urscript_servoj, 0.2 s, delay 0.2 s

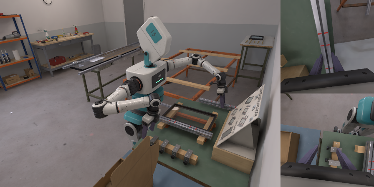R joints 104 85 -94 125 -75 106 -138, 281 -371 148, -21 0 -98, 0 100 0, 80. L joints 101 53 -114 85 -89 66 -148, 566 351 57, 21 0 -98, -1 100 0, 35. Torso joints 376. Base. Camera 772 -1075 880, -53 71 -47, 81 58 -5
servoj([1.8159, 1.4890, -1.6419, 2.1851, -1.3139, 1.8570, -2.4113]) # right
rq_move(95) # right
servoj([1.7630, 0.9248, -1.9857, 1.4871, -1.5478, 1.1450, -2.5754]) # left
rq_move(186) # left
set_torso([0.376])
set_base([0.000, 0.000, 0.0000])

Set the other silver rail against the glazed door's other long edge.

servoj([1.8159, 1.4901, -1.6419, 2.1862, -1.3144, 1.8565, -2.4116]) # right
servoj([1.9338, 1.1318, -1.9436, 1.8158, -1.5676, 1.3302, -2.4636]) # left
rq_move(215) # left
set_base([0.000, 0.000, 0.0001])
